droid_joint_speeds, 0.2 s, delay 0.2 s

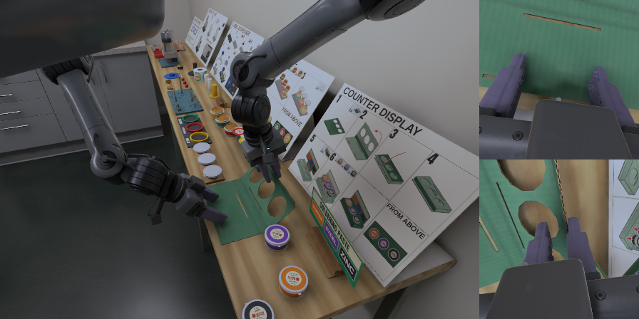R joints 74 9 -126 92 -61 -31 122, 398 -93 86, 24 -17 -96, 77 -56 29, 20. L joints 31 25 -122 93 43 -42 51, 270 -4 20, 58 -42 -70, -59 -81 0, 70. Torso joints 682. Base. Camera -124 -360 558, 66 47 -59, 57 -82 -1

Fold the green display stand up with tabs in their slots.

[0.02, 0.22, 0.05, -0.01, 0.30, 0.28, -0.36, 0.63, 0.00, -0.01, 0.00, 0.00, 0.00, 0.00, 0.00, 0.26, 0.000, 0.000, 0.000, 0.00]
